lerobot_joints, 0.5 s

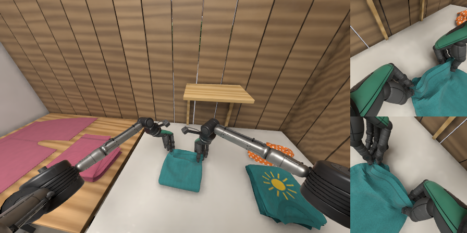R joints 72 21 -78 72 62 -74 44, 546 -36 826, -42 1 -91, 90 13 -41, 2, tips 16 34 125, 22 52 126, 2 50 126, -12 47 122, -27 49 109. L joints 55 31 -50 73 71 -65 15, 576 107 841, -34 -33 -88, -91 34 23, 0, tips 15 -39 124, 22 -51 126, 5 -47 123, -13 -47 122, -28 -49 109. Torso joints 267. Base. Camera 136 14 1342, 83 13 -54, 15 -99 -1
{"right_j1.pos": 72.5, "right_j2.pos": 20.7, "right_j3.pos": -78.5, "right_j4.pos": 71.6, "right_j5.pos": 62.4, "right_j6.pos": -74.1, "right_j7.pos": 44.3, "right_grip.pos": 2, "right_thumb_x.pos": 16.0, "right_thumb_y.pos": 33.7, "right_thumb_z.pos": 125.4, "right_index_x.pos": 21.9, "right_index_y.pos": 51.7, "right_index_z.pos": 126.0, "right_middle_x.pos": 2.2, "right_middle_y.pos": 49.7, "right_middle_z.pos": 126.2, "right_ring_x.pos": -12.0, "right_ring_y.pos": 46.7, "right_ring_z.pos": 121.9, "right_little_x.pos": -27.1, "right_little_y.pos": 48.8, "right_little_z.pos": 109.4, "left_j1.pos": 54.9, "left_j2.pos": 31.3, "left_j3.pos": -49.6, "left_j4.pos": 72.7, "left_j5.pos": 71.4, "left_j6.pos": -65.2, "left_j7.pos": 15.0, "left_grip.pos": 0, "left_thumb_x.pos": 15.1, "left_thumb_y.pos": -38.7, "left_thumb_z.pos": 124.0, "left_index_x.pos": 21.6, "left_index_y.pos": -51.2, "left_index_z.pos": 125.9, "left_middle_x.pos": 5.0, "left_middle_y.pos": -46.6, "left_middle_z.pos": 122.9, "left_ring_x.pos": -12.7, "left_ring_y.pos": -46.7, "left_ring_z.pos": 121.6, "left_little_x.pos": -27.8, "left_little_y.pos": -48.7, "left_little_z.pos": 109.1, "t1.pos": 267.1, "forward.pos": 0.0, "left.pos": 0.0, "turn_left.pos": 0.0}

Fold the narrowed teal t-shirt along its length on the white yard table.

{"right_j1.pos": 72.7, "right_j2.pos": 26.1, "right_j3.pos": -77.1, "right_j4.pos": 81.1, "right_j5.pos": 61.4, "right_j6.pos": -72.6, "right_j7.pos": 45.9, "right_grip.pos": 0, "right_thumb_x.pos": 20.7, "right_thumb_y.pos": 76.1, "right_thumb_z.pos": 102.6, "right_index_x.pos": 18.8, "right_index_y.pos": 29.8, "right_index_z.pos": 114.7, "right_middle_x.pos": 5.0, "right_middle_y.pos": 37.5, "right_middle_z.pos": 118.3, "right_ring_x.pos": -12.5, "right_ring_y.pos": 47.5, "right_ring_z.pos": 121.9, "right_little_x.pos": -27.5, "right_little_y.pos": 49.2, "right_little_z.pos": 109.4, "left_j1.pos": 56.3, "left_j2.pos": 33.3, "left_j3.pos": -50.1, "left_j4.pos": 78.3, "left_j5.pos": 68.8, "left_j6.pos": -68.4, "left_j7.pos": 19.6, "left_grip.pos": 0, "left_thumb_x.pos": 20.0, "left_thumb_y.pos": -75.9, "left_thumb_z.pos": 103.2, "left_index_x.pos": 18.3, "left_index_y.pos": -26.4, "left_index_z.pos": 113.6, "left_middle_x.pos": 5.1, "left_middle_y.pos": -41.2, "left_middle_z.pos": 119.7, "left_ring_x.pos": -12.4, "left_ring_y.pos": -47.4, "left_ring_z.pos": 121.6, "left_little_x.pos": -27.8, "left_little_y.pos": -49.4, "left_little_z.pos": 109.1, "t1.pos": 267.0, "forward.pos": 0.0, "left.pos": 0.0, "turn_left.pos": 0.0}
